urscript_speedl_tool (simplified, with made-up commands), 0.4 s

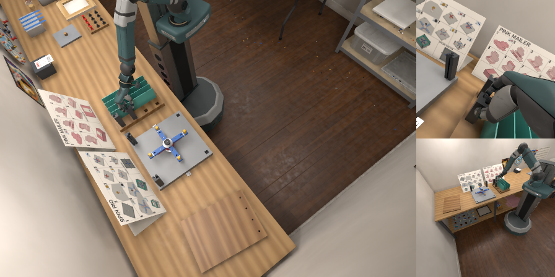R -542 1175 746, 16 96 -22, -81 0 -58, 13, tips 15 27 124, 15 66 125, 7 44 74. Base. Camera 2100, -7 90 42, 100 8 0

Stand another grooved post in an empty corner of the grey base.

speedl(in_tool([0.029, 0.000, -0.104, 0.00, 0.00, 0.00]), a=5)
rq_move(255)
set_thumb([0.002, 0.016, -0.004])
set_index([0.004, -0.017, -0.005])
set_middle([0.000, 0.000, -0.009])
set_base([0.000, 0.000, 0.000])
